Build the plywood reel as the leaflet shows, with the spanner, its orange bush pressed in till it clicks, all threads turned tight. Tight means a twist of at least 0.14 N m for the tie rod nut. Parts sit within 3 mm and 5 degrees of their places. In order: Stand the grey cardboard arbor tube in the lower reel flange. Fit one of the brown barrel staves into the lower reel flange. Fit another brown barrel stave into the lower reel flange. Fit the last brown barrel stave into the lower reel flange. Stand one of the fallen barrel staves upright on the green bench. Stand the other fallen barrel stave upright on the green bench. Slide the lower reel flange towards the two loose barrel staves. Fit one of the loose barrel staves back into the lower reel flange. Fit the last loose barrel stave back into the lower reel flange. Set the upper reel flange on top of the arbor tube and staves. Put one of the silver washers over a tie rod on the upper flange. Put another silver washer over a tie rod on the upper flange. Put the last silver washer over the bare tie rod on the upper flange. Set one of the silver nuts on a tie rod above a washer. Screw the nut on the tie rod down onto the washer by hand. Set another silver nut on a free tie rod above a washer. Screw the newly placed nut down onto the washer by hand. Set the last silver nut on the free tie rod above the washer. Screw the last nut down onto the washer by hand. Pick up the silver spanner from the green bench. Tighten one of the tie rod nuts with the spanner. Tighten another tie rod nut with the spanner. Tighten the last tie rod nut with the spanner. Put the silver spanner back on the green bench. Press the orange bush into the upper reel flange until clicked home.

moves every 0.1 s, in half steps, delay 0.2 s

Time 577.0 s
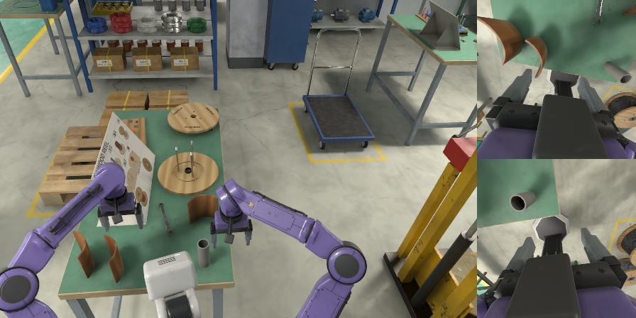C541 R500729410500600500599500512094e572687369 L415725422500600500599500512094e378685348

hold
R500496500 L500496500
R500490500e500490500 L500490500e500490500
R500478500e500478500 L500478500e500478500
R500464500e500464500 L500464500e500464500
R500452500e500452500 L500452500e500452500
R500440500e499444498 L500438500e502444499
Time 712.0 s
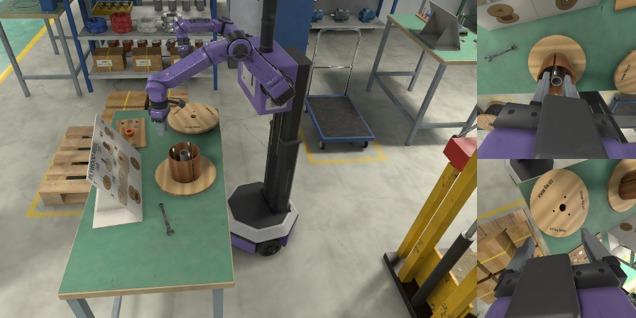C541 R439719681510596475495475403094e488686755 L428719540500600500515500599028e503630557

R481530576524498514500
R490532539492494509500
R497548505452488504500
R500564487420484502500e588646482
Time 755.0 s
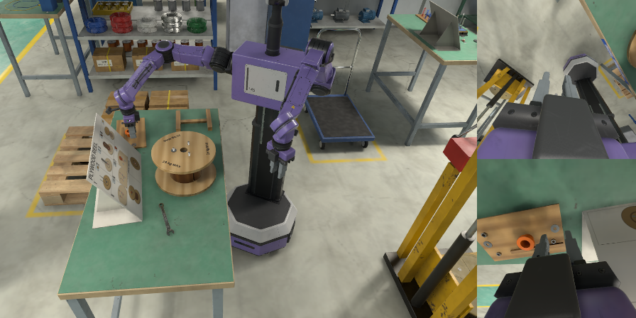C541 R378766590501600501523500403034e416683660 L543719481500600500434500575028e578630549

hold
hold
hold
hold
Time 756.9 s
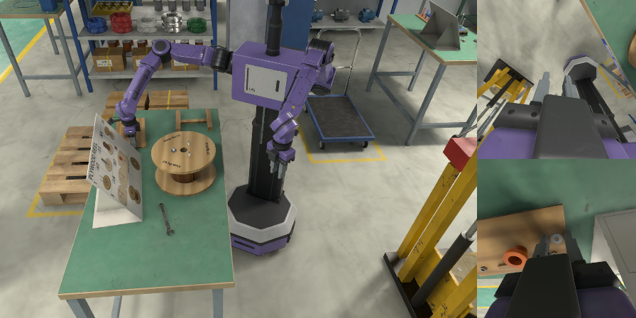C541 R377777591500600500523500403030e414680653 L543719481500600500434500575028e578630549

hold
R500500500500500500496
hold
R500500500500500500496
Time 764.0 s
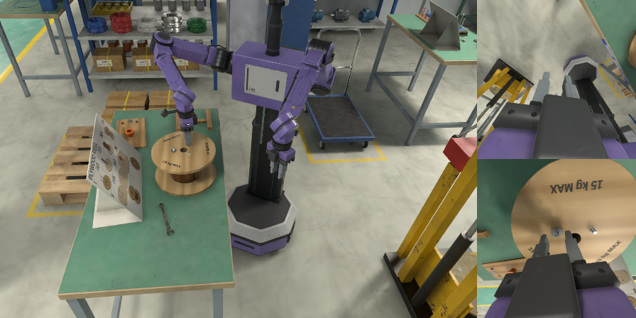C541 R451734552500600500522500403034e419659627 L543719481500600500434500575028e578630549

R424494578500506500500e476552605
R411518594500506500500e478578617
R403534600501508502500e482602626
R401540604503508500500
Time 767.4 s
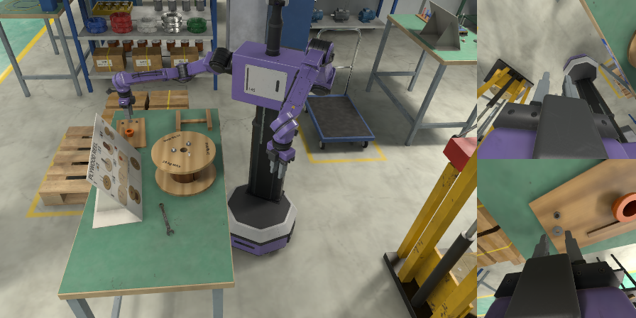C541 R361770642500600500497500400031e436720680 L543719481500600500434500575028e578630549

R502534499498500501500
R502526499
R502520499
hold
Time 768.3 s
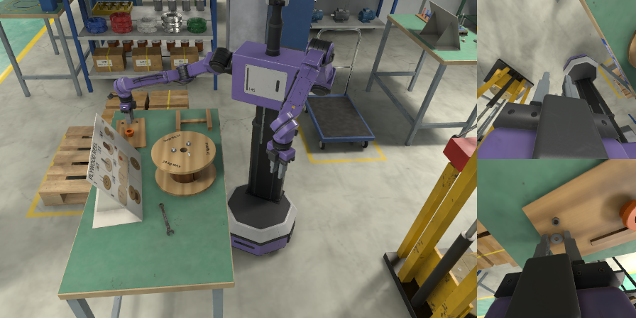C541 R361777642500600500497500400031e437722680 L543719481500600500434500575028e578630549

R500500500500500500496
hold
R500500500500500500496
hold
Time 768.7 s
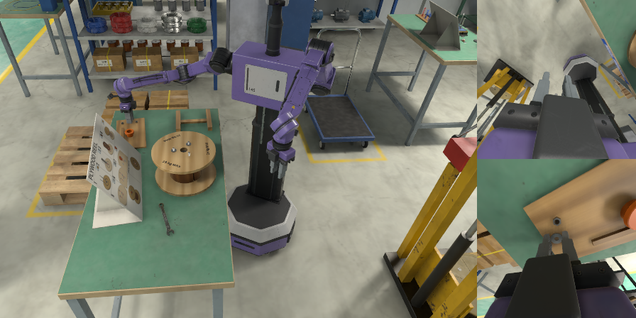C541 R361777642500600500497500400023e437721680 L543719481500600500434500575028e578630549

R500500500500500500496
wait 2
R502476499e500500500
R506450495e499492506
R518420481e497482512
R533404461e494472518
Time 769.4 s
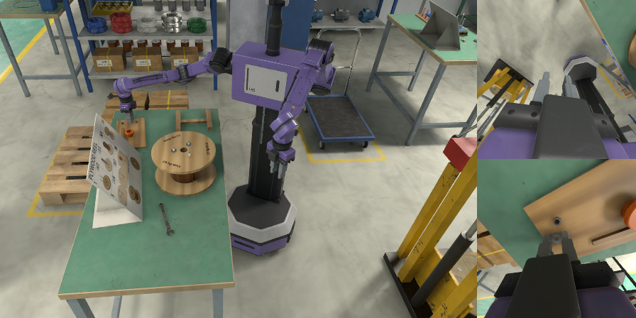C541 R361776642500600500497500400023e437721680 L543719481500600500434500575028e578630549

R555408434e494472518
R573424412e491470515
R589442396e489472509
R596454389e482466504
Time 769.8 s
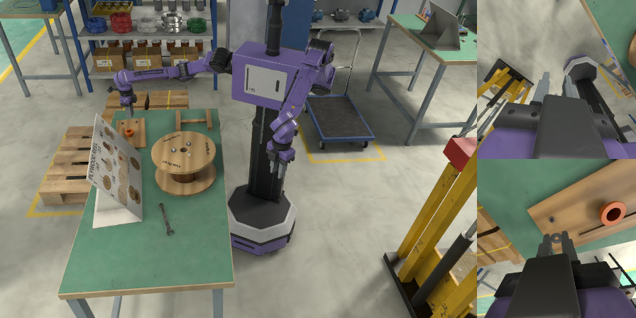C541 R367762635499600500497500400023e436718683 L543719481500600500434500575028e578630549

R599458386e476464496
R599462386e469462486
R600462385
R599462383
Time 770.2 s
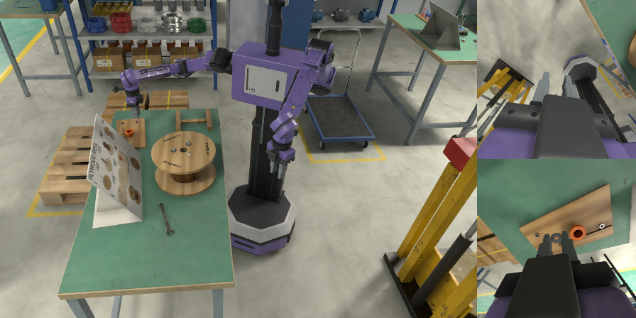C541 R381754618499600500497500400023e433712683 L543719481500600500434500575028e578630549

R599460383
R599462383
R600460385
R600462385
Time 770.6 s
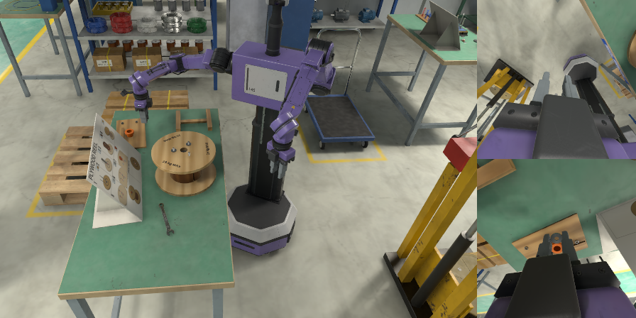C541 R396748601499600500497500400023e425703677 L543719481500600500434500575028e578630549

R600460385
R599460386
R597460385
R597460385
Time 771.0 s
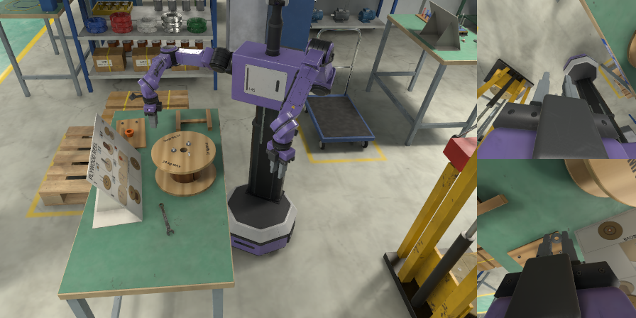C541 R411742583499600500497500400023e417686664 L543719481500600500434501575028e578630549

R599460383
R599460383
R599460383
R599460383
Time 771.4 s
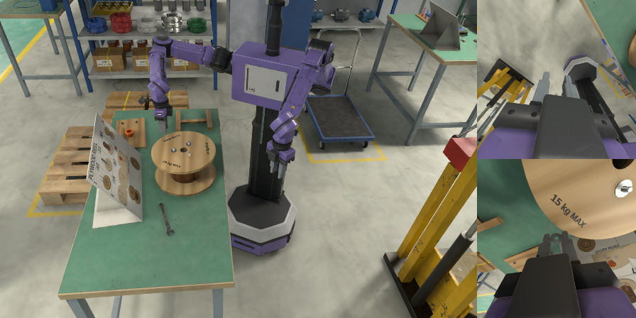C541 R427736565499600501497501400023e415667644 L543719481500600500434501575028e578630549

R601460382
R599464386
R591472395
R577486411e547480404
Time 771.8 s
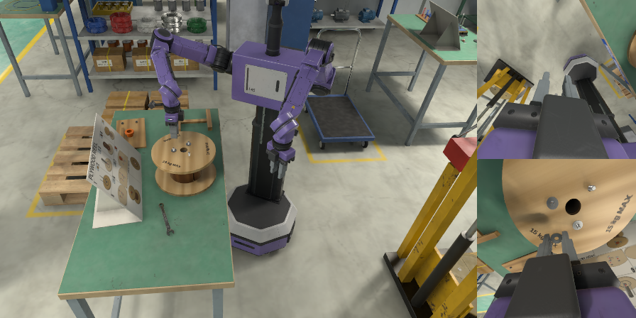C541 R444729545499600501497501400023e422655623 L543719481500600500434501575028e578630549

R558502434e533498428
R536518456
R519518475
hold
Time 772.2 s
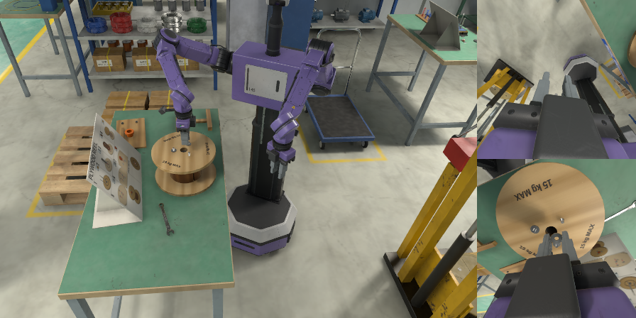C541 R454728534499600501497501400023e428652610 L543720481500600500434500575028e578630549

hold
hold
hold
hold
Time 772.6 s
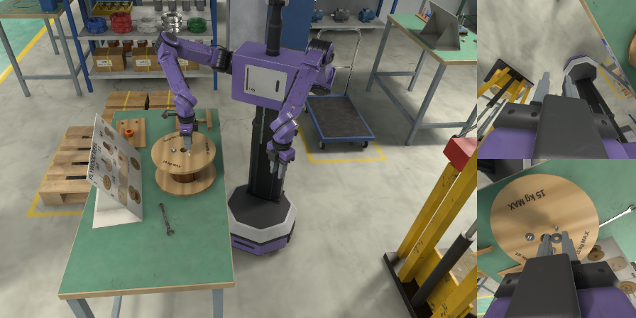C541 R455730532500600500497500400023e429653609 L543719481500600500434500575028e578630549

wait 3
R500516500
R500532500
R498544501
R498544501
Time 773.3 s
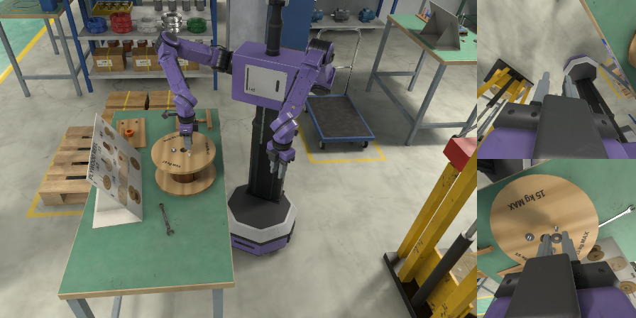C541 R455731532500600500497500400023e429654608 L543719481500600500434500575028e578630549

R498536501
R498526501
R500522500
R500520500
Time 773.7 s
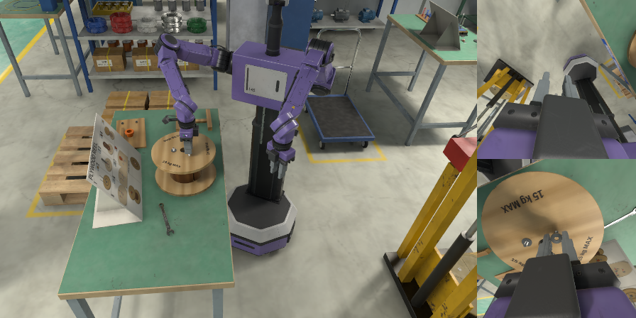C541 R455738532500600500497500400023e428656607 L543719481500600500434500575028e578630549

R500522500
R500522500
hold
hold
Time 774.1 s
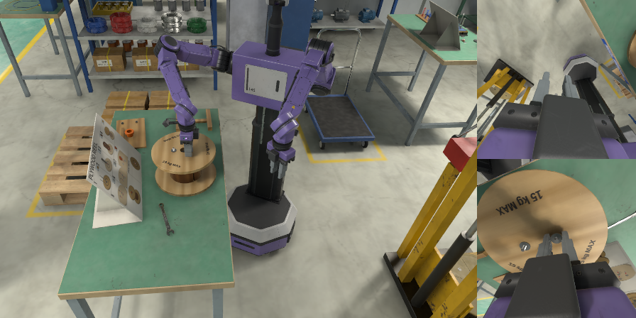C541 R455741532500600500497500400023e428657606 L543719481500600500434500575028e578630549

hold
hold
R500502500502502499510
R500502500502502499508
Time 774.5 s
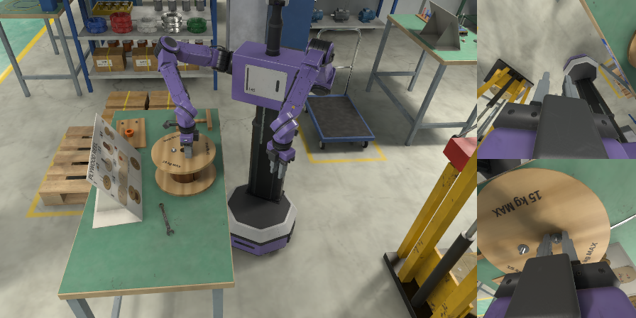C541 R455742532500600500497500400023e428657606 L543719481500600500434500575028e578630549

hold
R500502500500500500500
R500498500
R498478501
R498454501500502500496
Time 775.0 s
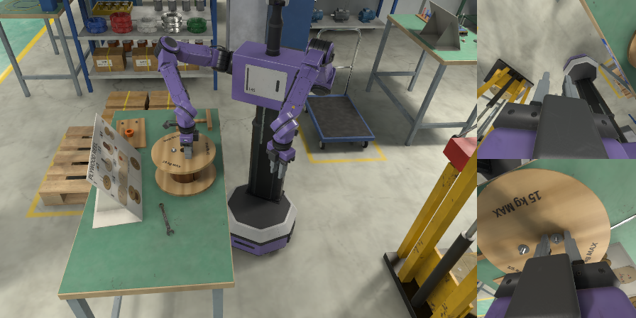C541 R455742532500600500496500400031e428657606 L543719481500600500434500575028e578630549

R493420508500516500500e500468528
R488400520500534500496e499458541
R469402542500554500500
R452422566500568500500
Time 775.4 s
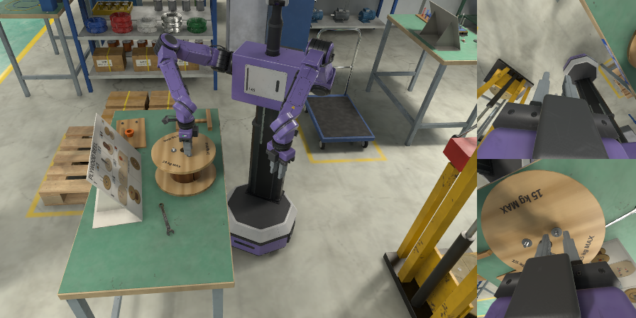C541 R454733533500600500489500401023e428653609 L543719481500600500434500575028e578630549

R433456589500578500500
R419486605502582499500
R413510615502586499500e464516623
R411524619502588499497e464534628
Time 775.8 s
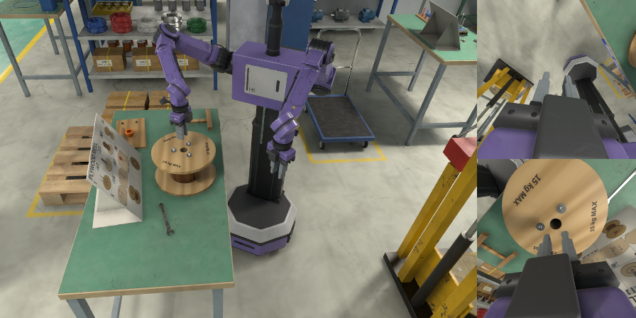C541 R445723544500600499453499412023e425648624 L543719481500600500434500575028e578630549

R410530622503590500500e468550630
R412532621503592500500e470576633
R415532618503592500500e471622630
R418532613503592500500e475678627
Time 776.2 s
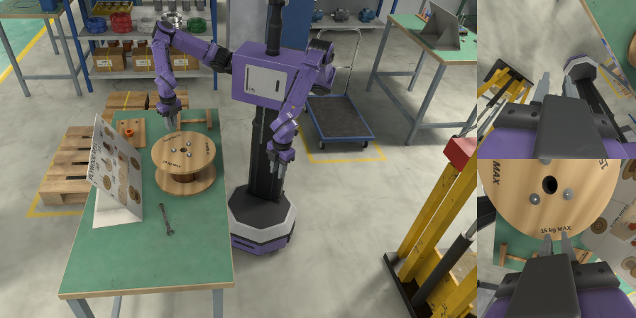C541 R430727563500600499417500444020e419655645 L543719481500600500434500575028e578630549

R422534608503590500500e492726606
R422534605503590500500e517726589
R419536607503592500500e539684579
R413536615504598502500e552626579
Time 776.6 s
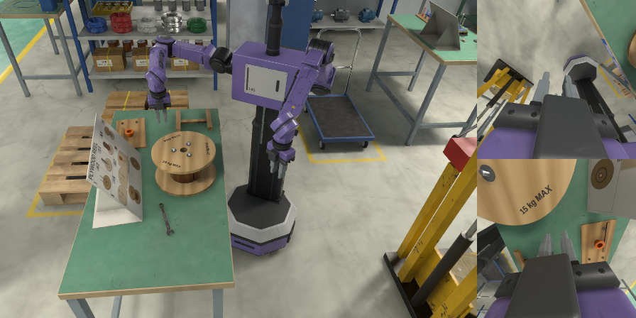C541 R416732582501600499400501495020e417687664 L543719481500600500434500575028e578630549

R409534623504600502500e559586581
R407532627504602502500e558562574
R405532628504600502500e557552562
R406532626504598502500
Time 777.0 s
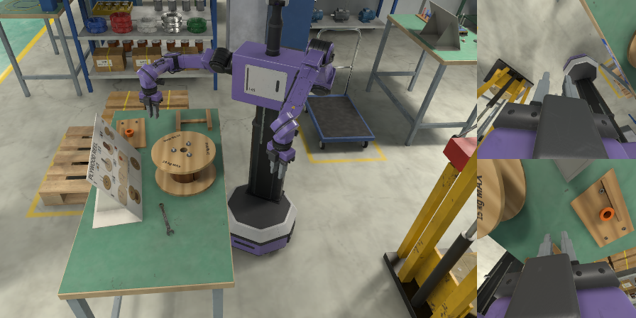C541 R404736597501600498408501540020e425705675 L543719481500600500434500575028e578630549

R407534624503594500500
R409534623503592500500e543528538
R410536622503590500500e538526529
R412540621503586500500e531526519
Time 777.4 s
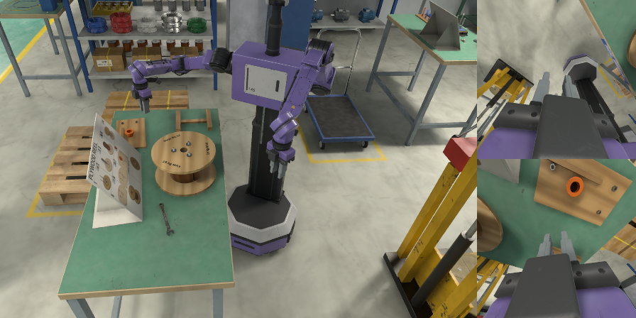C541 R389741616500600499440501580020e433711683 L543719481500600500434500575028e578630549

R417556611503584500500e529530510
R426578600503582500500e527538502
R442600579503574500500e526544495
R461612557501564502500e525548490
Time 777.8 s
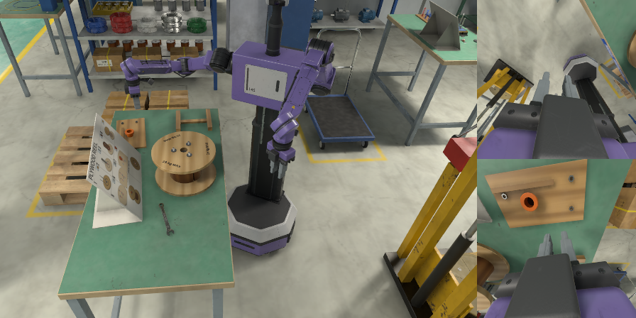C541 R376749633501600499482501598020e438716686 L543719481500600500434500575028e578630549

R478604533501544502500e524544489
R488584517501526502500e520536489
R496556508
R500532503
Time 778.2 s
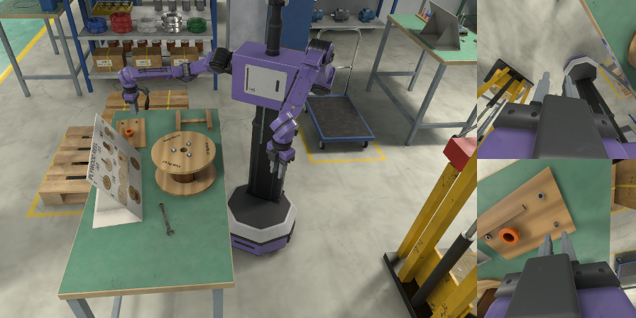C541 R371766640501600500511500599020e441722684 L543719481500600500434500575028e578630549

hold
hold
hold
hold
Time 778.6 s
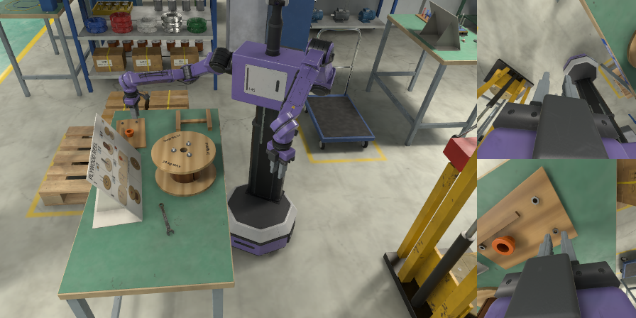C541 R371769640500600500512500599020e442724683 L543719481500600500434500575028e578630549

hold
R499516498e501496504
R498532497500500503500e499492506
R498540497
R499536498
R500528500
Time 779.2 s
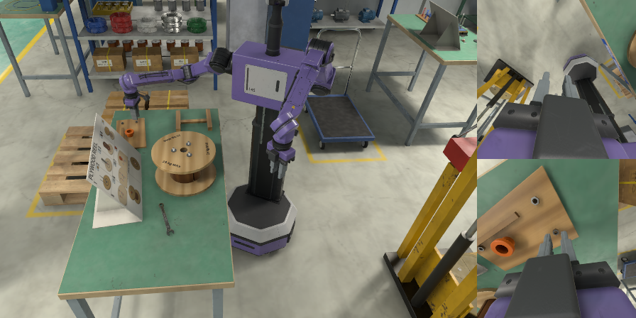C541 R370773640500600500512500599020e442723684 L543719481500600500434500575028e578630549

R500522500
hold
hold
hold
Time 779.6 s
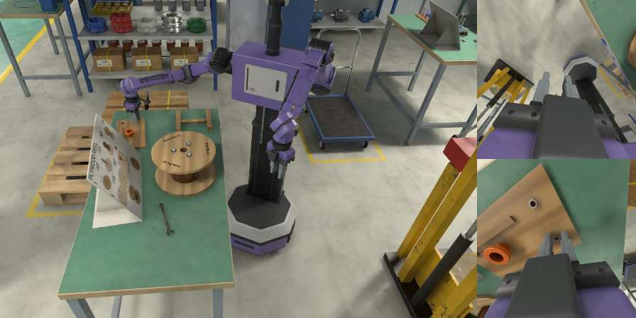C541 R370776640499600500512500599020e442723684 L543719481500600500434500575028e578630549

hold
R500500500500500500480
hold
hold
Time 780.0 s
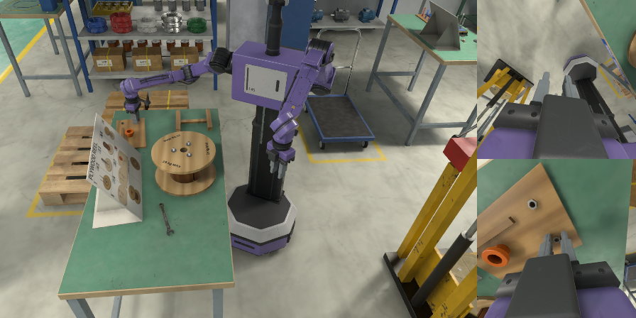C541 R370777640499600500512500599011e442724684 L543719481500600500434500575028e578630549

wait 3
R502474499500492500500
R505448496500480500500e493486508
R514420482500450500500e489480509
R524410466500420497500e487478506
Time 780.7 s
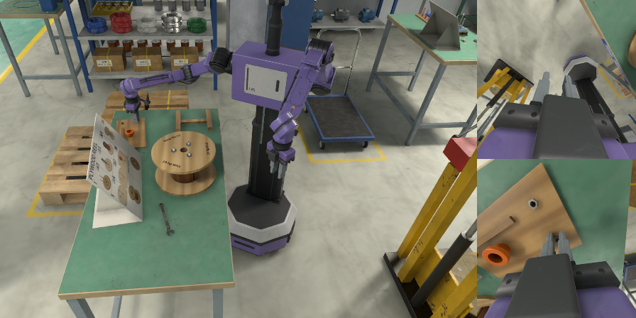C541 R370774640499600500508500600012e442723684 L543719481500600500434500575028e578630549

R538416445502394499500e483478501
R547430427502382499500e481482495
R555448418502376499500e481488489
R557458411500374497500e479492483
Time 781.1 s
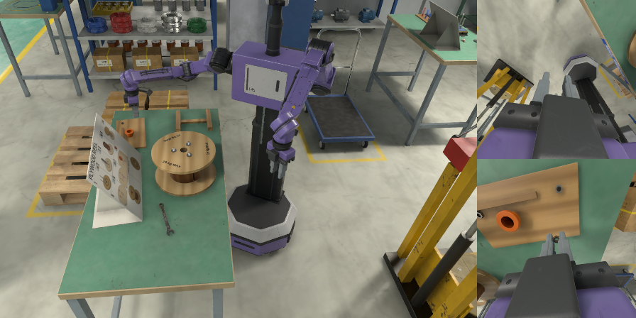C541 R375761633499600500461500592012e440720685 L543719481500600500434500575028e578630549

R559466413500372497500e478494479
R555470415499372498500e477496477
R555470418500372500500e476494476
R552472421500374500500e471480480
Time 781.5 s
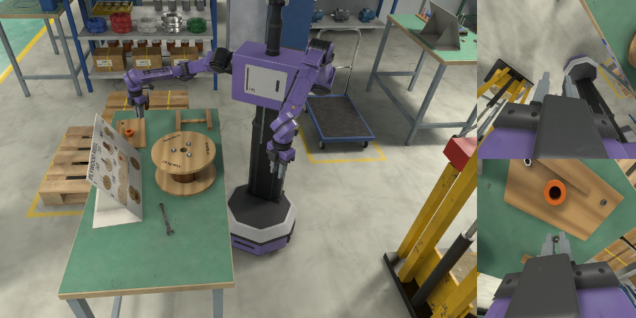C541 R385755618500600500408500538012e436718682 L543719481500600500434500575028e578630549

R552472423500374500500
R550474425499374498500e464464480
R550474427499374498500e463462476
R548474429499374498500e460454475
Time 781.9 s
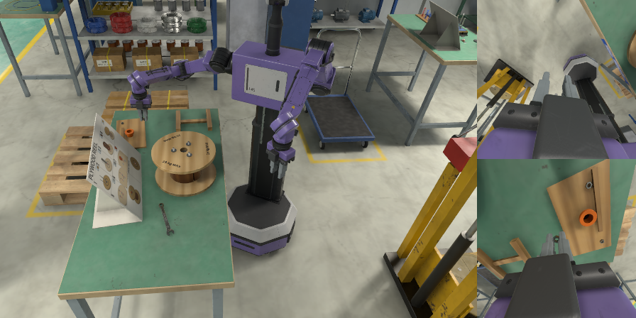C541 R392751607500600500402500479012e432715678 L543719481500600500434500575028e578630549

R548474429500374500500e459448471
R548476429500374500500e458436469
R547474427500374500500e457426465
R548474429499374498500e459418461
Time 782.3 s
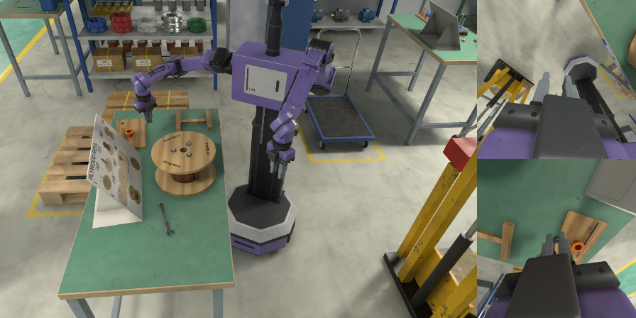C541 R401746594500600501445501417012e425707674 L543719481500600500434500575028e578630549

R547474427499374498500e461414454
R547474427499374498500e464402452
R547474427497374500500
R548474426499374498500e476390440
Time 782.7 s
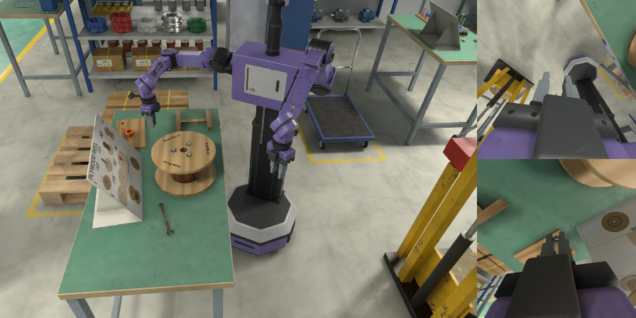C541 R408742583500600501510501401012e418693667 L543719481500600500434501575028e578630549

R550474425499372498500e483398427
R550474422499372498500e489408422
R554472419499372498500e495418417
R555472415498374497500
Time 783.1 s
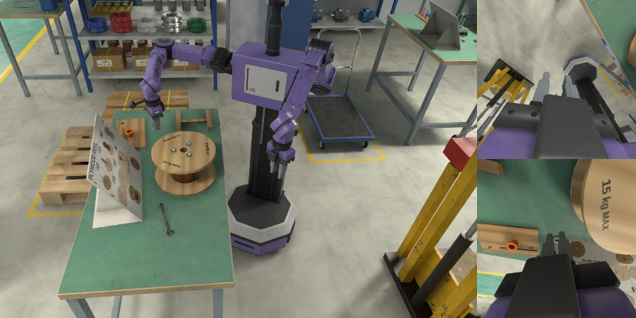C541 R415739573499600502565502424012e415676656 L543719481500600500434501575028e578630549

R556470413499374498500
R559468410499374498500
R562466405497372500500
R566466399498374497500
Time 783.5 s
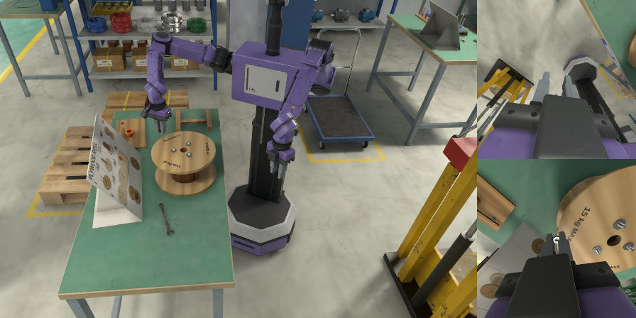C541 R423734560499600501598501482012e416665642 L543719481500600500434501575028e578630549

R565472402498384497500
R560480409499398498500e519494411
R547498430497420500500e506526434
R532512454499442498500e492564455
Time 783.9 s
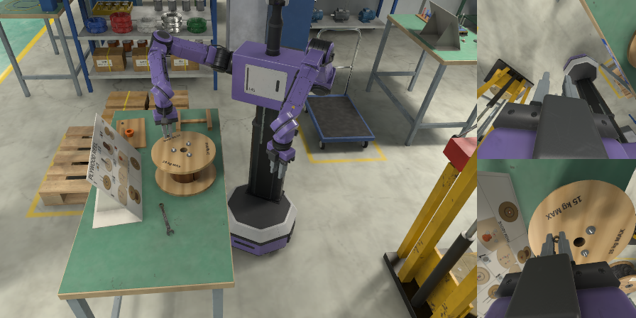C541 R434730544499600501586500550012e419660626 L543719481500600500434500575028e578630549

R516516475499466498500e487564480
hold
hold
hold
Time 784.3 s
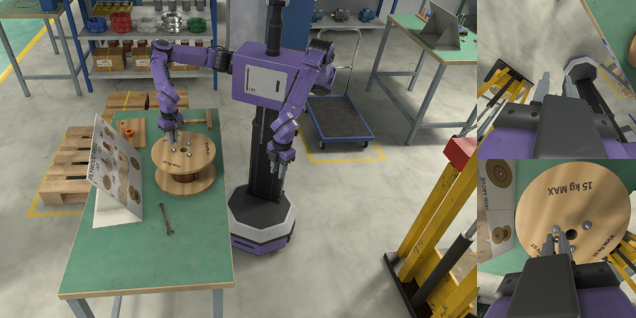C541 R437732540500600501575500567012e418668621 L543719481500600500434500575028e578630549

hold
hold
hold
hold
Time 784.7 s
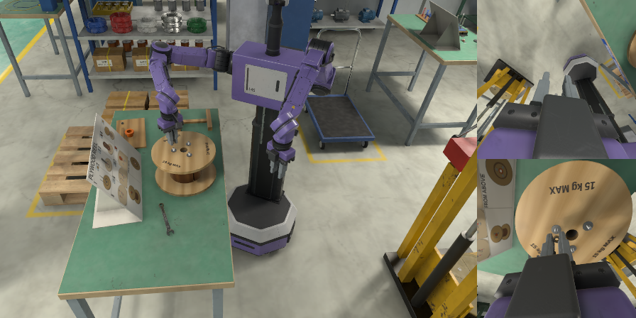C541 R437732539500600500574500567012e418669621 L543719481500600500434500575028e578630549

hold
R500518500
R500532500498500501500e494526502
R500538500
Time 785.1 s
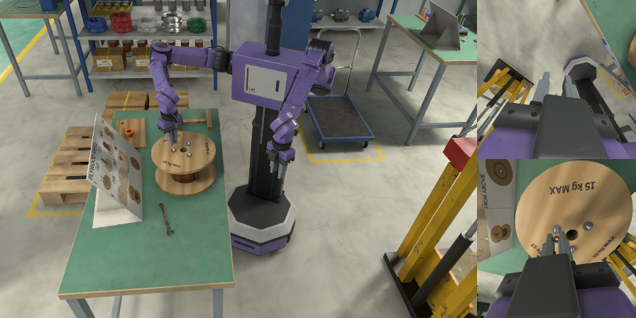C541 R437732540500600500575500567012e418669621 L543719481500600500434500575028e578630549

R499532498
R497524500
R500518500
R501514502e497516502
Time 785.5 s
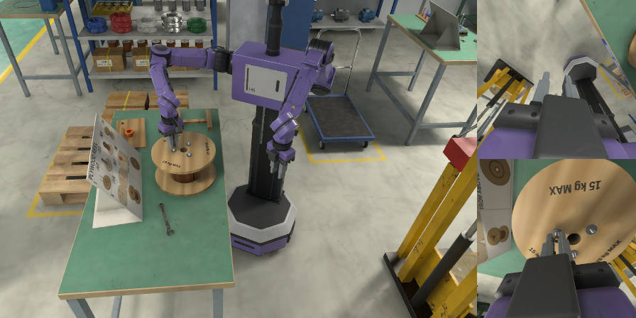C541 R437738539500600500574500567012e417672620 L543719481500600500434500575028e578630549

R501514502
R500514500
R500514500
hold
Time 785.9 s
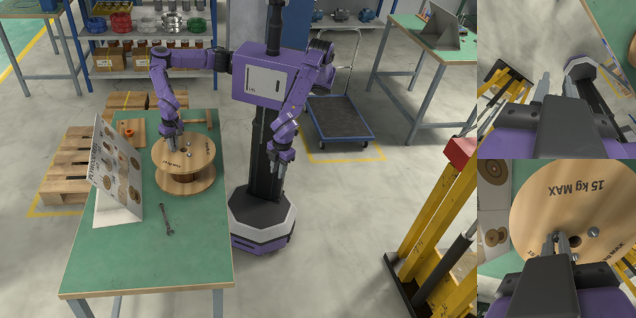C541 R437740539500600500575501567012e417674620 L543719481500600500434500575028e578630549

hold
hold
R500506500499546498500
R500506500499592498500e502492499
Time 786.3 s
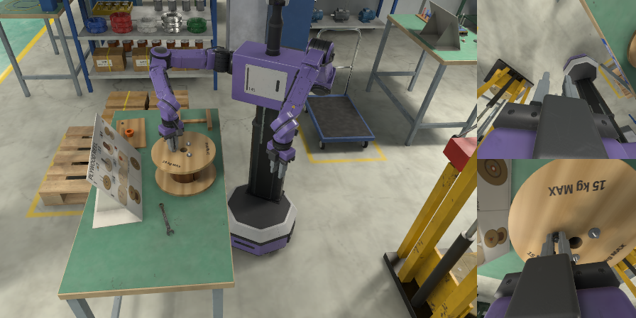C541 R437740539499600500575501566012e417675620 L543719481500600500434500575028e578630549

R500506500499632498500
R500506500502648499500
R500506500502652499500
R500506500500654497500e506476495
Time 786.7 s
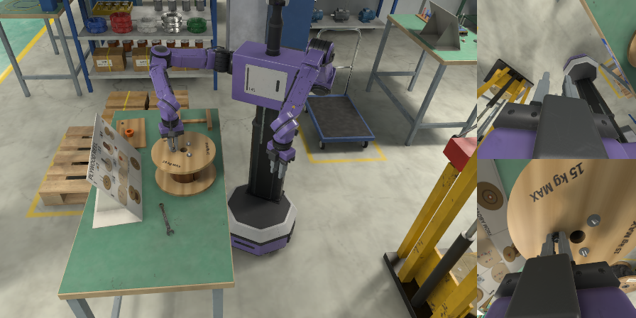C541 R437740539500600499599500517012e417672620 L543719481500600500434500575028e578630549

R500506500500654500500
R500506500500656500500e506478495
R499506498500656500500
R499506498499656498500
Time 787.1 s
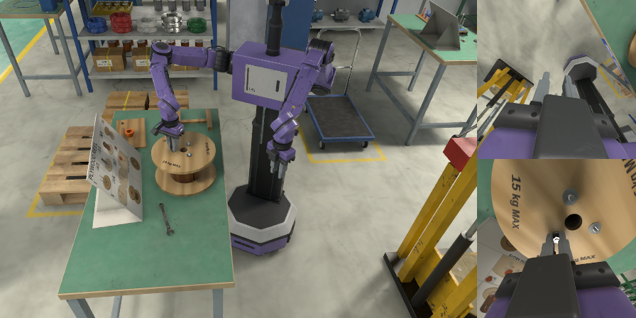C541 R437740539500600499572500431012e418668620 L543719481500600500434500575028e578630549

R497506500499656498500e511470494
R498506501500656497500
R498506501502654499500e512472493
R498506501502654499500
